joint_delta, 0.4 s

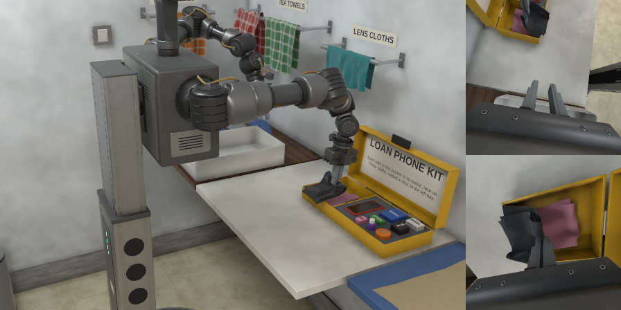R joints 93 -1 -129 57 -61 28 -119, 603 -107 873, -12 0 -99, 99 2 -12, 3. L joints 113 48 -120 117 -43 18 -106, 480 202 1031, 1 -50 -87, -100 -1 0, 22. Torso joints 769. Base. Camera -403 -1389 1648, 39 83 -39, 90 -43 1

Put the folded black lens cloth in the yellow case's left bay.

R444448472331503523422502 L499500500500501499500500 T501 B500500500
